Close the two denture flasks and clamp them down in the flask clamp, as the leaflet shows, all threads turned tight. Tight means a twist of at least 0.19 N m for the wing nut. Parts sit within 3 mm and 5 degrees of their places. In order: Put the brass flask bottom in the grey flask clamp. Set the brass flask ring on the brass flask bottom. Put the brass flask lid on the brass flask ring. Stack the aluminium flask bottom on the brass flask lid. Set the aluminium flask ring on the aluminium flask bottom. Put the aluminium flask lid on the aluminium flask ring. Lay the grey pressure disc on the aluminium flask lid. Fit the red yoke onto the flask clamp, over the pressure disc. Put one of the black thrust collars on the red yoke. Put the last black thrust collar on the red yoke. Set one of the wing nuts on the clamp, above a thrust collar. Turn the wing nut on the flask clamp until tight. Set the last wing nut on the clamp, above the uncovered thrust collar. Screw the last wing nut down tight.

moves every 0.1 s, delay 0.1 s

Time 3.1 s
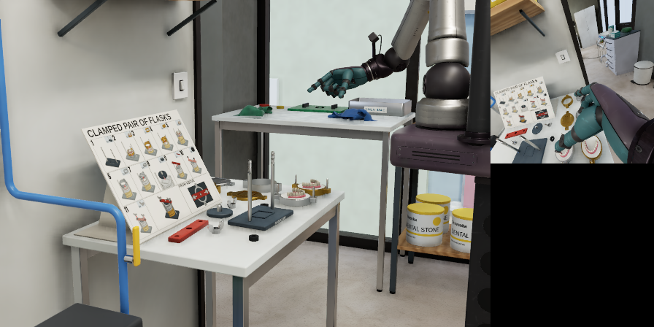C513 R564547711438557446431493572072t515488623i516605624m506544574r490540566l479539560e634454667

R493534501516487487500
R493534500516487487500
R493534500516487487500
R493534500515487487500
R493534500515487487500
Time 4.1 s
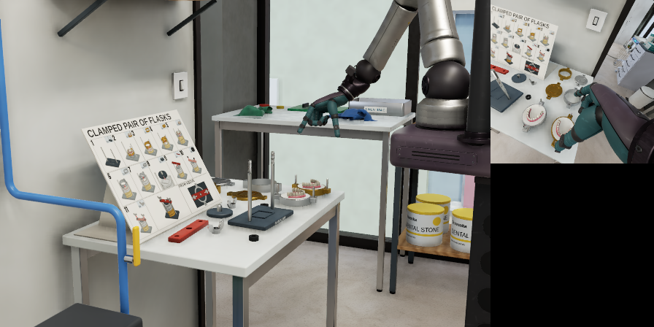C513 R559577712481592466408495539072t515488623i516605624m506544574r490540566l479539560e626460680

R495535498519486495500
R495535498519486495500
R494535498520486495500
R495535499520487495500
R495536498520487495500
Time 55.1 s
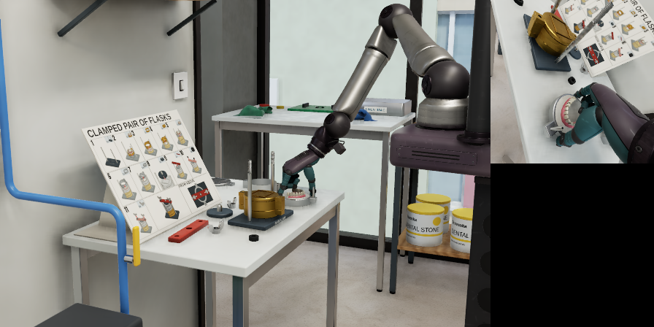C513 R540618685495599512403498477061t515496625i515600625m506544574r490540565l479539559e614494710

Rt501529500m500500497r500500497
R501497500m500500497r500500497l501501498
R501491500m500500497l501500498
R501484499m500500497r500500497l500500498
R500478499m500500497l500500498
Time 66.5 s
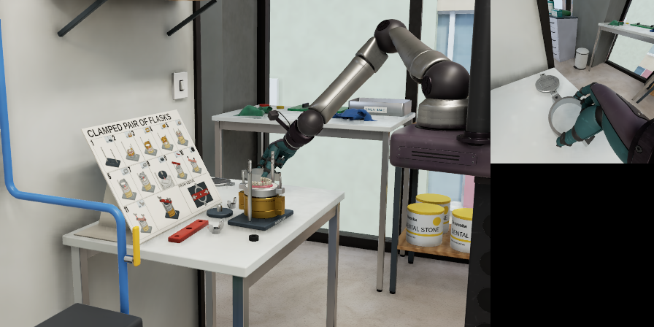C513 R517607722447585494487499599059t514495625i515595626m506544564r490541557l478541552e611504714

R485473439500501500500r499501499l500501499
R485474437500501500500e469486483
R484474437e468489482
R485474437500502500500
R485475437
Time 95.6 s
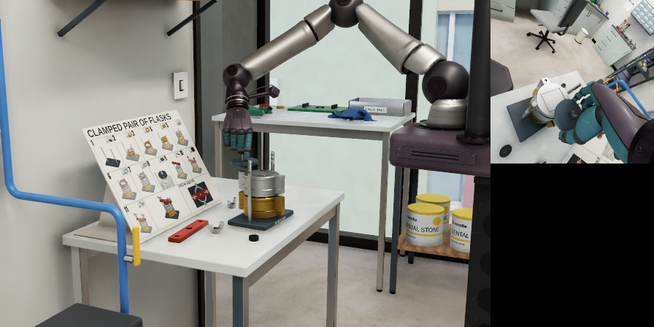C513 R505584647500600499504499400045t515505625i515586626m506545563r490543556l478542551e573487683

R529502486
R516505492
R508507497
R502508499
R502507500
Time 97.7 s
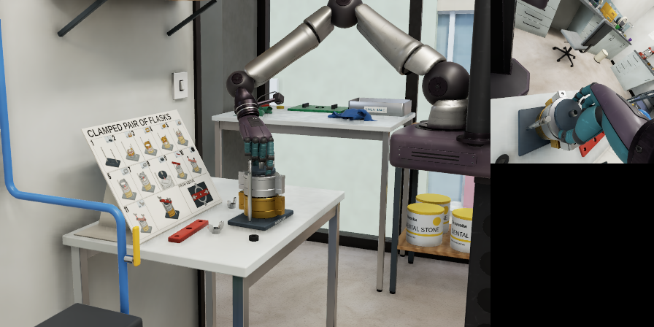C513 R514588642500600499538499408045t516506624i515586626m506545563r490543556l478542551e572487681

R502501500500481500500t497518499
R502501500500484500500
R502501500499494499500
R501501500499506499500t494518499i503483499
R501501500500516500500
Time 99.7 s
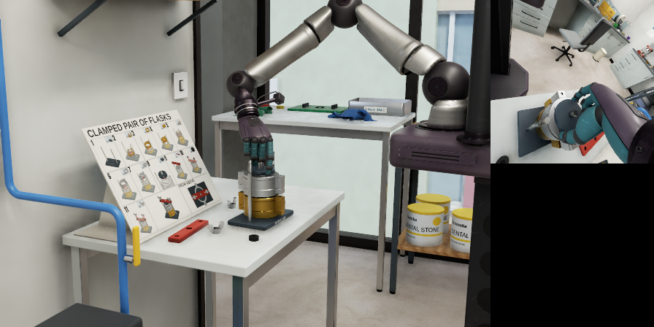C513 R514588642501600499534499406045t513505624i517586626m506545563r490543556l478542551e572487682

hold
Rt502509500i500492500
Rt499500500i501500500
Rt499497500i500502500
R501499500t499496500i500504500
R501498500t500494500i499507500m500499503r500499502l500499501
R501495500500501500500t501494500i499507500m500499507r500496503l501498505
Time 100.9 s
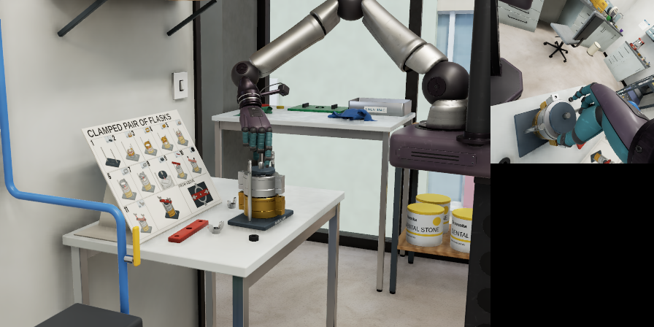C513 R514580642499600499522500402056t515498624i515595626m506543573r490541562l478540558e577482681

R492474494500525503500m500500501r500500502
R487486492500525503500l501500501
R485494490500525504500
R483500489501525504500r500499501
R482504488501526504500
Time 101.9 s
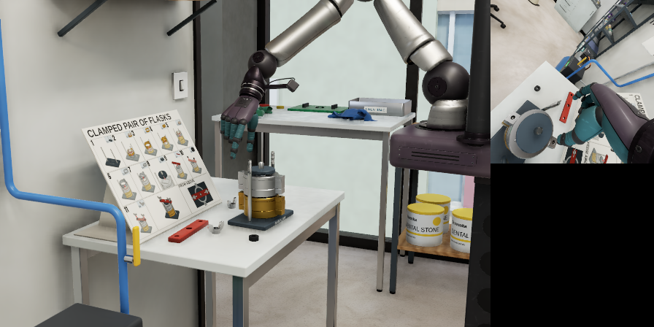C513 R500576635491599506453501412055t515498624i515595626m506543574r490540566l479539559e584470673

R479513486502525504500
R479512486502525503500
R478512486502525503500
R478513486503526503500
R478513486503526502500
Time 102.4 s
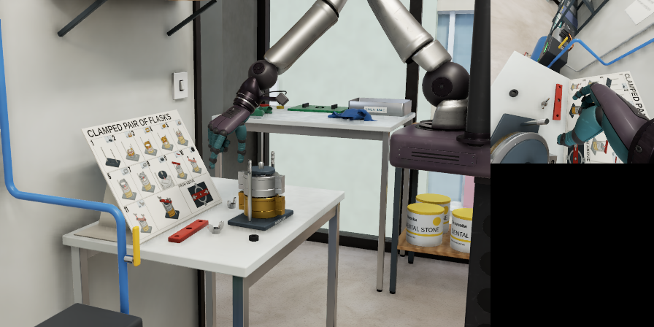C513 R491581629490599512425501434055t515498624i515595626m506543574r490540566l479539559e577469662

R478512486504525502500
R478511486504525502500
R478512486504525502500
R478512486504525502500
R478513487504526502500
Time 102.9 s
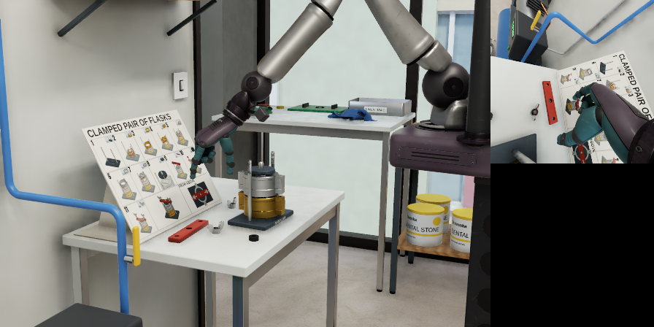C513 R481587624494598519407502464055t515498624i515595626m506543574r490540566l479539559e569470634

R478513487504526501500
R479515487505525501500
R480516487505525501500e505567401
R482521488505525502500e506578412
R484525488504525502500e506585427
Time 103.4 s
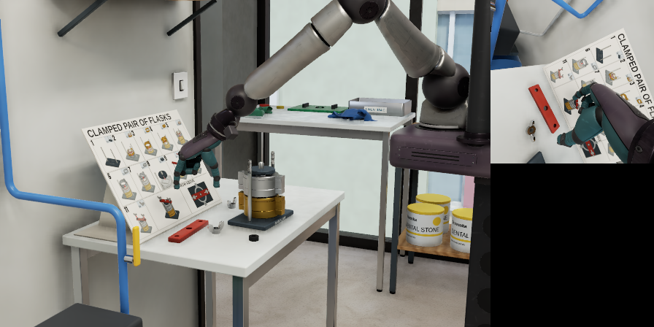C513 R473594620502597525400502500055t515498624i515595626m506543574r490540566l479539559e567486595

R488534491504525501500
R493541494504524500500
R497542497504521500500
R500536499503516500500
R501523501502510500500
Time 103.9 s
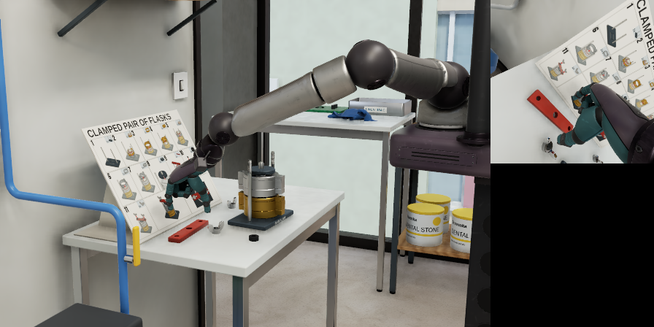C513 R468608617510595528405501532055t515498624i515595626m506543574r490540566l479539559e567519573

hold
R501503501
hold
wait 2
R501500501t500511500i499490500
R501501501
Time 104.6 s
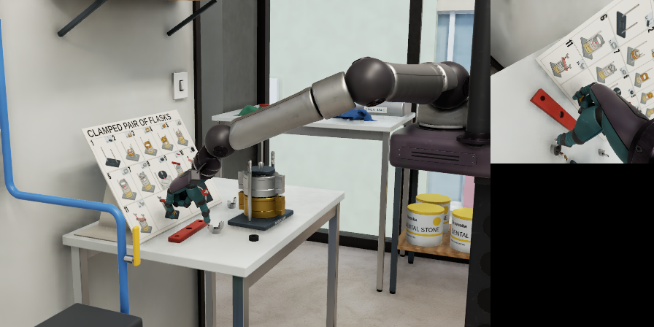C513 R468613617512595529408500538055t515498624i515595626m506543574r490540566l479539559e567527571

R501502501t500511500i500491500
R501503500t500510500i500491500
R501503500t500503500i500498500
R501503500t501514498i501486498m500500498r500500498l500500498
R501502500t500502500i500497500m500500501r500500501l500500501
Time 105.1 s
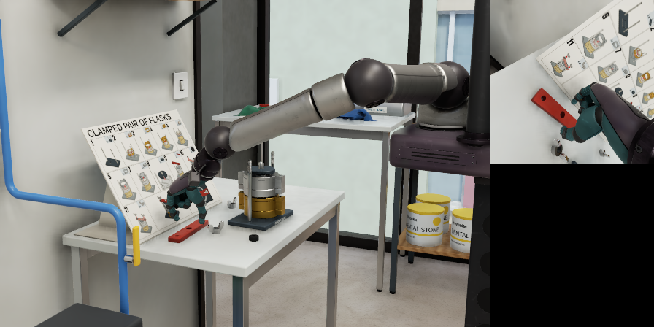C513 R468614617512595529408501538033t515513625i515581626m506543574r490540566l479539559e567528572

R501502500i500497500m500500501r500500501l500500501
R501502500t500497500i500503500l500500501
R501502501t500499500
R501502501
R501503501499500501500
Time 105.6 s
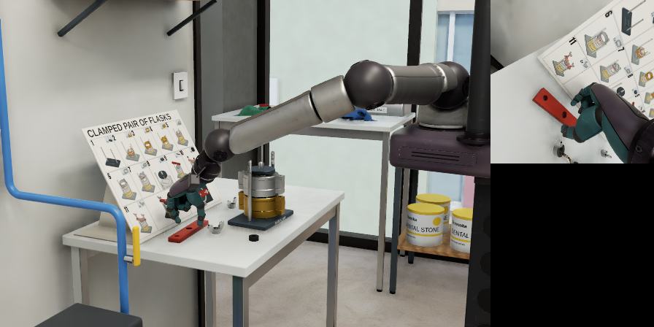C513 R468615617512595529408501538028t515517624i515577625m506543575r490540566l479539560e567529572

R502507500
R502511500
R501512500
R501510500
hold
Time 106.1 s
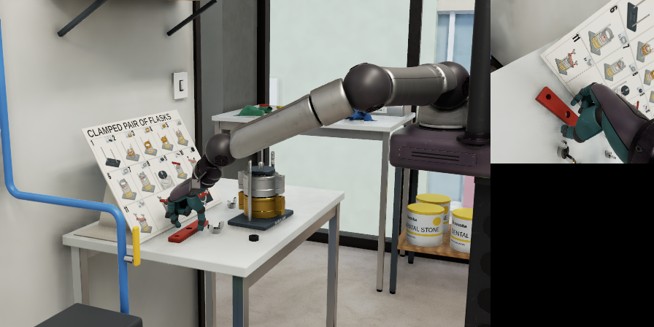C513 R468619617512595528408500538029t515516624i515577625m506543575r490540566l479539560e566531572

hold
hold
Rt500511500i500489500
Rt501509499i501492499m500500499r500500499l500500499
R501500501t502519496i502482496m500500497r500500497l501500497
Rt503526492i503476492
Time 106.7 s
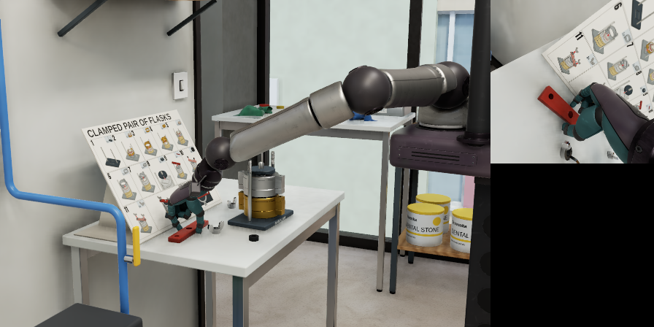C513 R468620617512595528408500538019t514523624i515570625m506543574r490540566l479539560e566532572

Rm500500497r500500497
Ri503479494m500500497r500500497l501500497
R501496501t502520494i503482495m500500497r500500497
R501489501t502522493i503480494m500500497r500500497
R501482500t502519495i502483495m500500497r500500497l500500498
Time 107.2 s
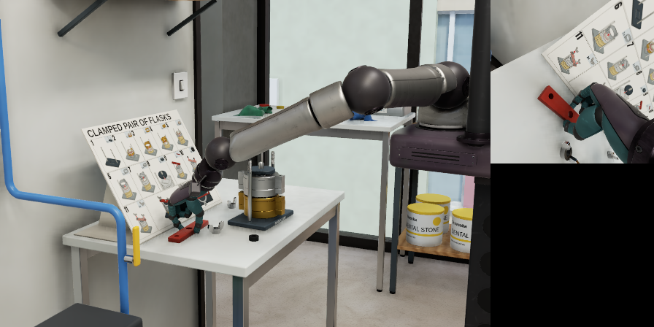C513 R468620617512595528408500538014t515526623i516567624m507543569r491540561l480539555e566532572

R501476500t502516496i502485496m500500497l500500498
R501470500500501500500t502518495i503482495m500500497r500501497
R501463500t501520494i503480494m500500497l500501498e507484496
R503452502501502500500t501522493i503478493e508477496
R508442504t501524493i502476492m500501498r499501499e512468495
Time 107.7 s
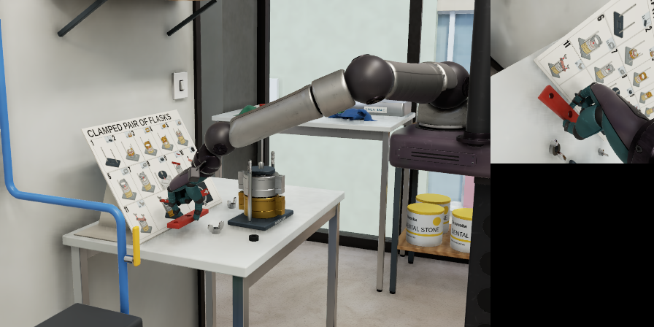C513 R468610617512595528408500539014t516527624i516568625m507543564r491541557l479540552e567526572

R517438510500502500500l500501499
R529439516500503500500
R539446523500504500500t502523493i504478493r500502499l500501500
R548454527500504500500t501521493i503479493m500501500l500501500
R552461530500504500500t501519494i503481494
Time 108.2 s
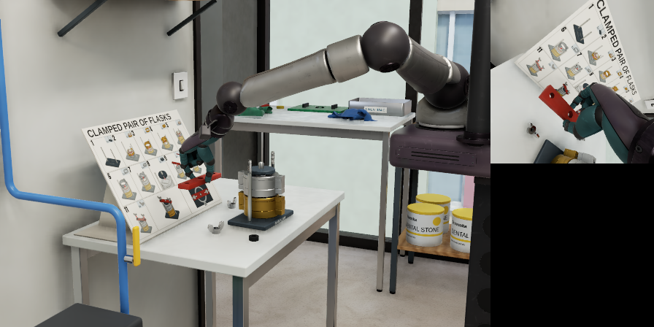C513 R478587622513595528409500542014t515527624i515568625m507544563r490542556l478541551e574510569

R555465532500503500500t501518495i503482495e533459498
R556467533500503500500
R557468533500504500500t500517495i503483495
R556471532
R555476532501504499500
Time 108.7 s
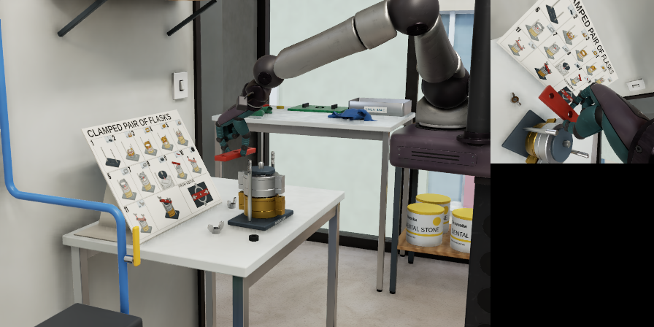C513 R500574635514595527412500547015t515526624i515568625m507545563r490543556l478542551e588491569

R546488526
R530503517
R515512508
hold
hold
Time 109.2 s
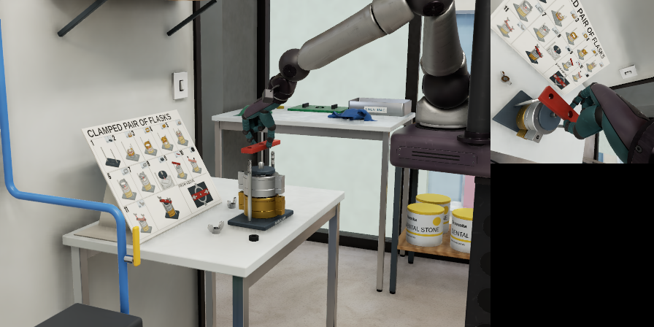C513 R514572642515595527413500549015t514527624i515568625m507545563r490543556l478542551e596482571

hold
hold
R501502499
R500505497500499501500
R501507497
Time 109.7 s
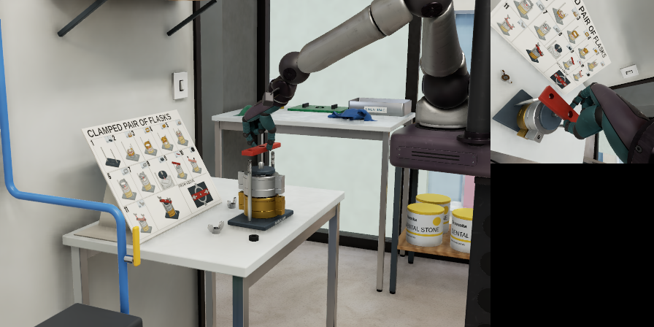C513 R514574642515595527413500549015t514527624i515568625m507545563r490543556l478542551e595483571

R501506498
R501506500
R501507501
R501510501
R501514500
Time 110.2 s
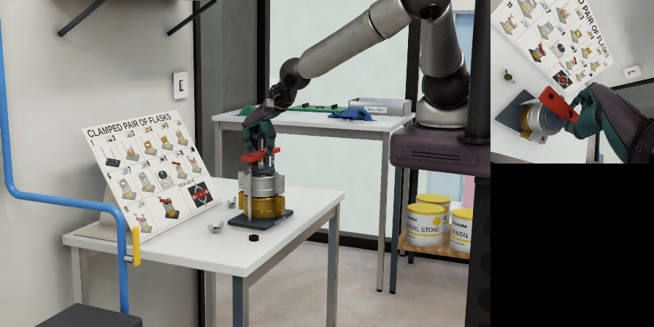C513 R514577642514595527413499549015t514527624i515568625m507545563r490543556l478542551e594484571

R501517500
R501518500
R501515500
R501510500
R501505500
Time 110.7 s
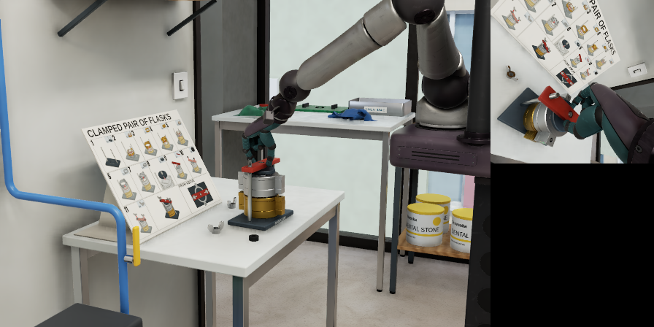C513 R514584642515595527413499549015t514527624i515568625m507545563r490543556l478542551e591486571

hold
Rt502519495i503481494
Rt502520495i503480494
Rt502520494
Rt503521494
R502503501t501511498i501490498
R502502501t500499500i501500500
Rt500498500i500502500
R502500501t500496500i500504500
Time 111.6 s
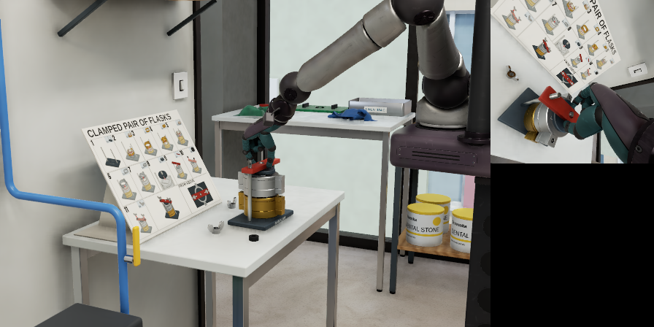C513 R514585642514595527413499549017t514525624i515569625m507545563r490543556l478542551e590487571

Rt501492500i500507500m500499503r500499502l500499501
R501498500t501491500i500508500m500499506r500497503l501497503
R502492501499500501500t501495500i500504500r500498506l500499504
R502482503m500500506r500499504l500499503
R507477511495502503500m500500505l500501504e508478513
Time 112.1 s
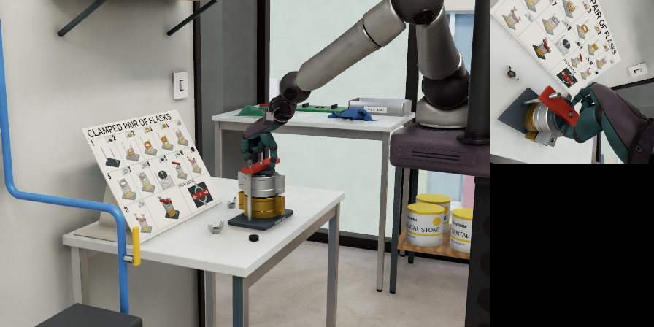C513 R514584642514595527413499549029t514516624i515577625m507544568r490540560l478540554e590486571

R514480523490505506500m500499505r500500502l501499504e503459536
R520488533485507509500l501499504e497443563
R522496538482508511500r500500502e494435588
R520500536483508511500r500500502
R516501530486507510500r500500502
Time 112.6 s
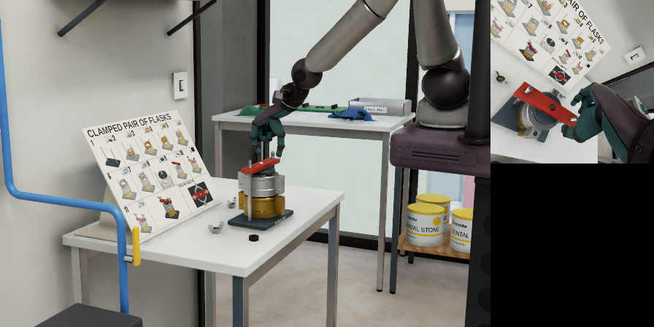C513 R520579651506599510417499555028t515517624i515576625m507543574r490540564l479539559e591469588

R512500524488506508500r500500502
R510500521490505507500
R507500521490504507500e506483573
R504500522490504507500
R502500521490504508500
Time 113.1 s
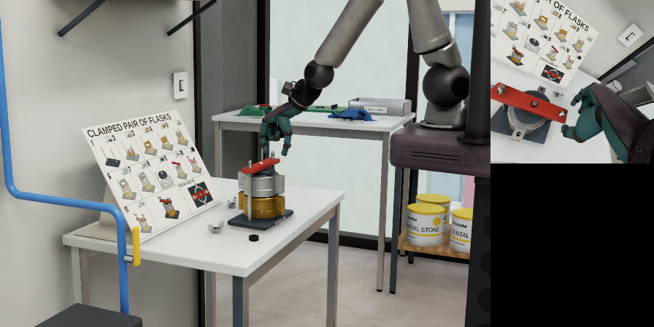C513 R524579660495600494421499562028t515517624i515576625m507543574r490540566l479539559e593455623

R501501521490505508500
R497503523489506509500e504503559
R492505525487506511500e502508563
R489513526485507513500e497517571
R489524523484508515500e493527580
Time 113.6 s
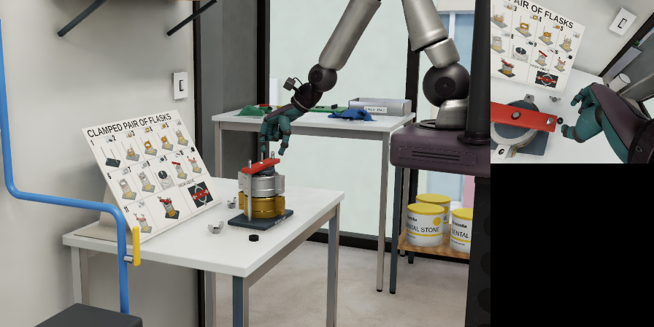C513 R522581669481596480426499567028t515517624i515576625m507543574r490540566l479539559e595455647

R493537518484509516500e487541587
R496549513483509517500e482556590
R499557508484509517500e480570588
R502563504484509517500e481583583
R503558501487508515500
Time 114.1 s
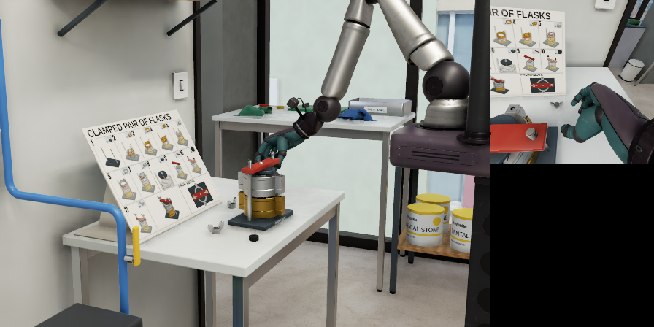C513 R518597674458583464435499576028t515517624i515576625m507543574r490540566l479539559e590471681

R504548499489506512500
R503532499493504508500
hold
hold
R501501500
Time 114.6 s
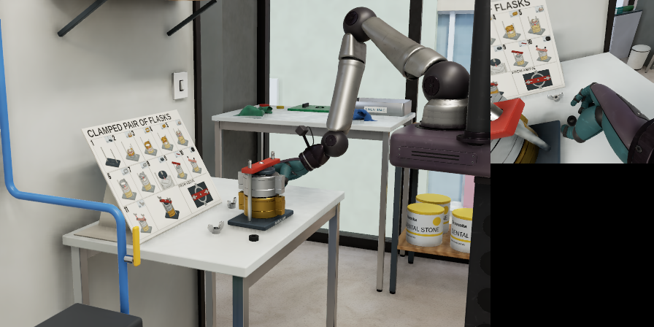C513 R518613674444572458440500580028t515517624i515576625m507543574r490540566l479539559e587497701

hold
R501500500
R501502500t500501500
R501508500t501509499i501492499m500500499r500500499l500500499
R501514501t500501500i500499500m500501500r500500501l500501500
R501518500t501511499i501490499m500500499r500500499l500500499
R501518500t500501500i500500501m500500501r500500501l500500501
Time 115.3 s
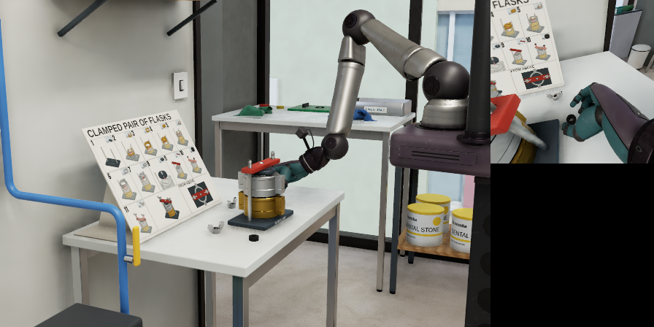C513 R518615674444572458440500580021t515522624i516572625m507543574r490540565l479539559e586500702

R501515500t501509499i501492499m500500499r500500498l500500499
R501511500t499495501i499504501m500500501r500500501l500500501
hold
Rt499494501
Rt498495500i499505500
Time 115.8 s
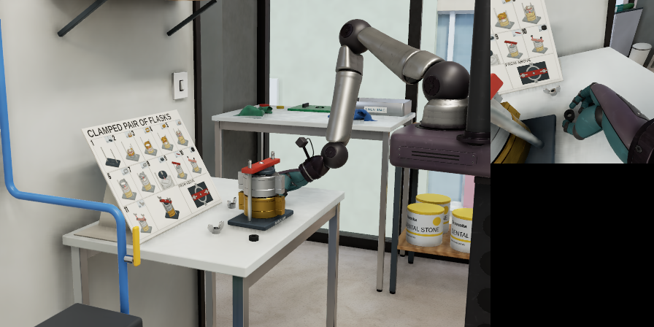C513 R518620675444572458440500580016t516524624i516569625m507543574r490540566l478539560e584505704

Rt498495500i499506500
Rt498495500i499506500
Rt498498501i499504501
Rt498507501i499494501
Rt499506499i500496499m500500499r500500499l500500499
Rt499515497i501487497m500500497r500500497l501500497
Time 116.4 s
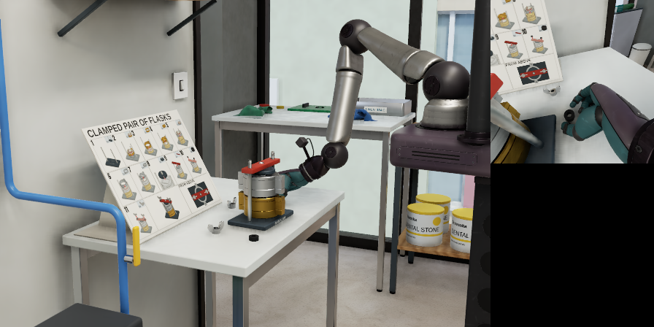C513 R518620675444571458440500580020t517522625i516571626m507543574r490540566l478539560e584505704

Rt500519495i502481495
Ri502485497m500500497r500500497l501501497
Rm500500497r500500497l501500497
R501497499t499514496i501487496m500500497
R501490499500501500500m500500497r500500497l500500498
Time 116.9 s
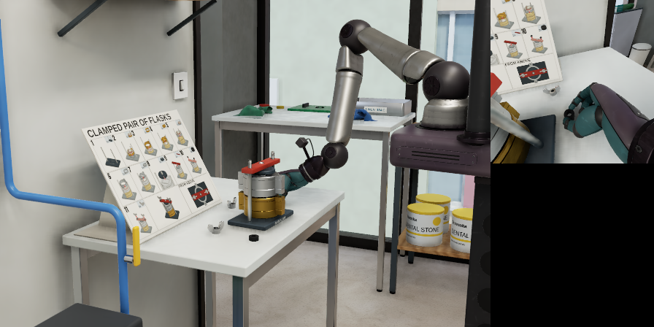C513 R518621675444572458440500580007t517531624i517563625m507543570r490540562l479540556e584506704

R501482499t500514496m500500497r500500497l500500498
R501476499501502500500t501509498i502492498m500500497l500500498
R501470499500503500500t501504499i501496499m500500497r499501497l500501498
R501462499500503500500m500500497
R501451499500504500500m500501498
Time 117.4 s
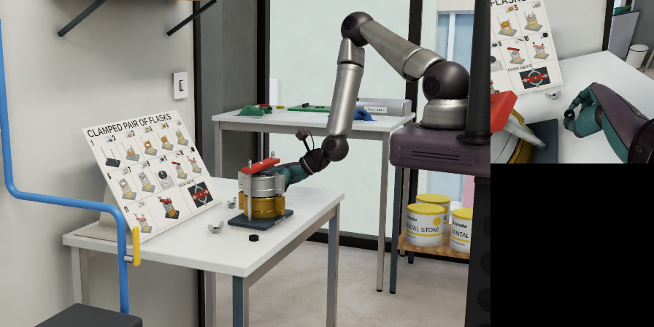C513 R518614675443572460442500581008t516530624i516564625m507544566r490540558l479540553e586499702

R501439500500505500500t500507499i500494499r500502499l500501499
R502432496500506500500
R504428492500507500500
R506434484500507500500t501507498i501492498
R508443475500507500500
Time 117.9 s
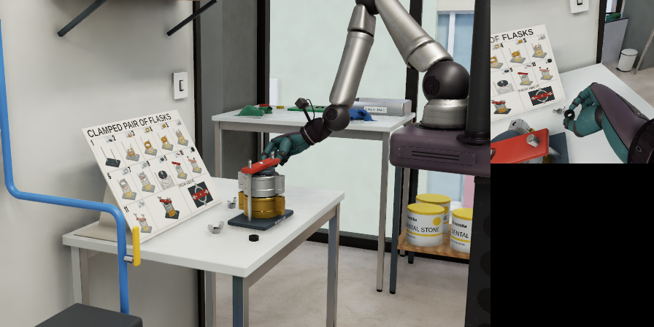C513 R518591674441572464448500585009t516530624i515564625m507544564r490542556l478541551e594475689

R511457467500507500500
R512469462500507500500
R512484465500505500500
R509497472500504500500
R507505483
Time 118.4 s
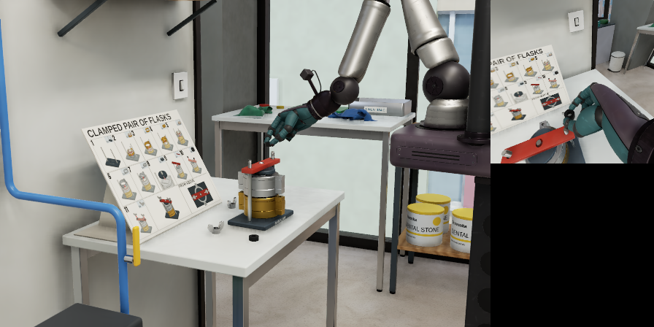C513 R522573662438572470456500590009t516531624i515564625m507544564r490542556l478541551e600458667

R504505491
hold
R501500499
hold
hold
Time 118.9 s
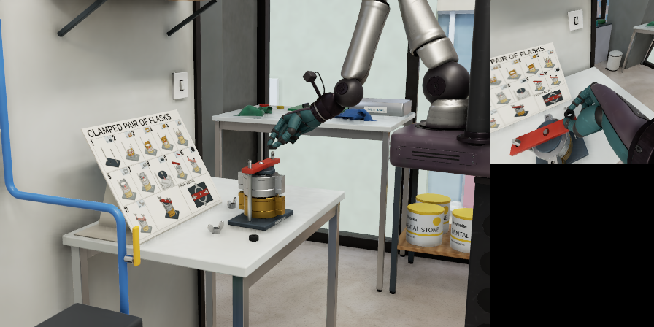C513 R523575657437572471458500591009t516531624i515564625m507544564r490542556l478541551e597459665

R501501499500500501500
R502502499
R502504499500500502500
R502505500
R502507500
R501508500
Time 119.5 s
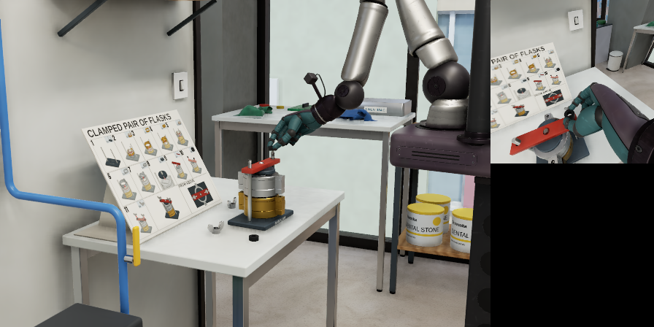C513 R523576657436571471458499591009t516531624i515564625m507544564r490542556l478541551e595460667

R501512500
R501515500
R501514500
R501511500
hold
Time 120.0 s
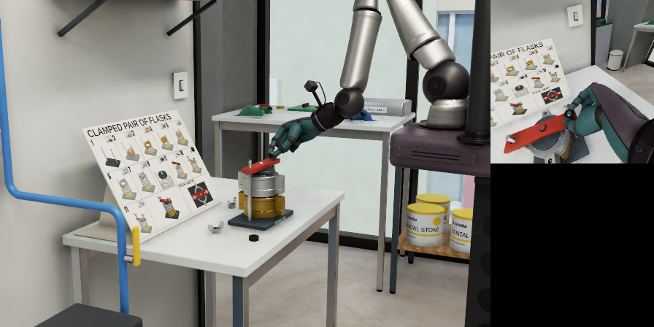C513 R523581657436571471458499591009t516530624i515564625m507544564r490542556l478541551e590465671

Rt499508498i501491498
Rt499510498i502490497
Rt499511497i502488496m500501499
Rt499513497i502487496
Rt499515495i502486495r500501499
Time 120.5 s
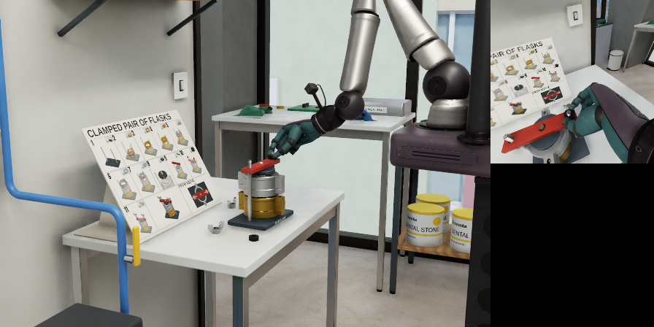C513 R523582657435571471458499591009t518530624i516563625m507545563r490542556l478541551e588466672

Rt499508498i501493498
Rt500499500i500501500m500499501r500499500
R501501499t500497500i500502500r500499500
R501500499t500495500i500504500
R501499499t498491500i500508500m500500503r500499502l500499501
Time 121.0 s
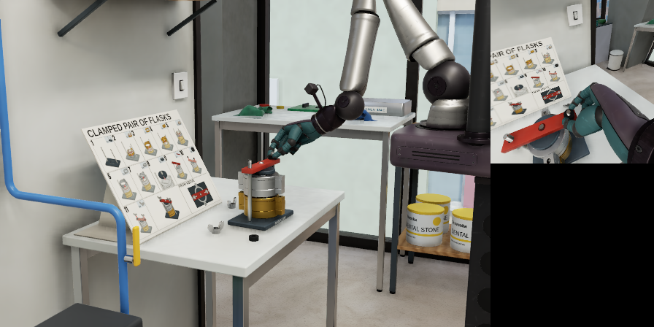C513 R523582657436571471458499591010t519529624i516564625m507545563r490542556l478541551e588466672

R501498500t497491500i499510501m500500506r500497503l501497503
R501492500t497493500i499507501m500499507r500499506l500498505
R502483500500501500500t498498500i499502500m499499507
R502475493500502500500t499501500r500499503l500500503
R502471481500503500500i500499500m500500503r500500502
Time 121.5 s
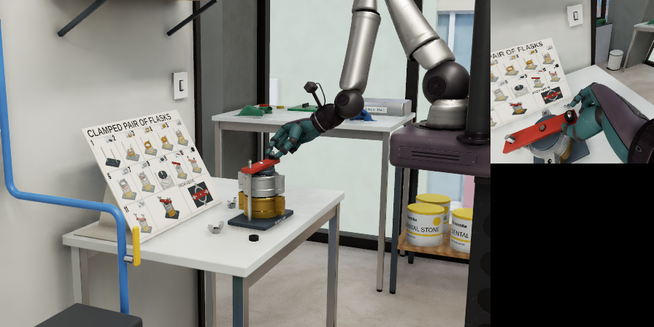C513 R523580657436571471459499591024t516519624i515574625m507543571r490540562l478539556e590464670

R502479465500504500500r500500502l501500502
R502495451500505500500r500500502
R503511442500506499500r500500502l501500502
R503522439500506499500r500500502
R501526439500506499500l500500501
